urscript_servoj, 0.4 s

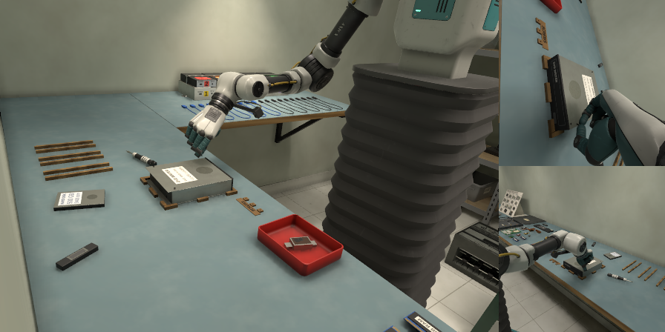R joints -10 31 101 37 -45 -40, 426 -383 848, 25 -27 -93, 81 59 5, 0, tips 18 38 106, 19 53 108, 7 43 69, -10 40 61, -20 38 55. Torso joints 456. Base. Camera 968 363 1226, -65 -65 -40, -73 67 9
servoj([-0.1684, 0.5470, 1.7611, 0.6378, -0.7930, -0.6957])
rq_move(255)
set_thumb([0.018, 0.038, 0.106])
set_index([0.019, 0.053, 0.108])
set_middle([0.007, 0.043, 0.069])
set_ring([-0.010, 0.040, 0.061])
set_little([-0.020, 0.038, 0.055])
set_torso([0.456])
set_base([0.000, 0.000, 0.0000])

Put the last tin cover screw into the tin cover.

servoj([-0.2709, 0.3182, 1.7219, -0.0394, -0.4475, -0.6025])
set_thumb([0.018, 0.041, 0.105])
set_index([0.020, 0.050, 0.106])
set_ring([-0.010, 0.040, 0.060])
set_base([0.000, 0.000, -0.0003])
